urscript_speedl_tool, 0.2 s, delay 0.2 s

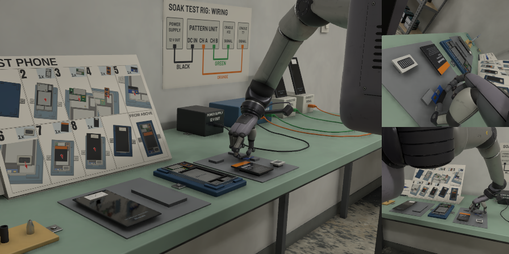R 144 301 1056, 1 100 2, -66 2 -75, 18, tips 14 18 91, 14 58 92, 5 38 54, -8 35 49. Base. Camera 310, 0 21 98, 100 -2 0

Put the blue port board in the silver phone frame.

speedl(in_tool([0.000, 0.000, 0.000, 0.00, 0.00, 0.00]), a=5)
rq_move(246)
set_thumb([0.000, -0.010, 0.006])
set_index([-0.001, 0.010, 0.004])
set_middle([0.000, 0.000, 0.000])
set_ring([0.000, 0.000, 0.000])
set_base([0.000, 0.000, 0.00])
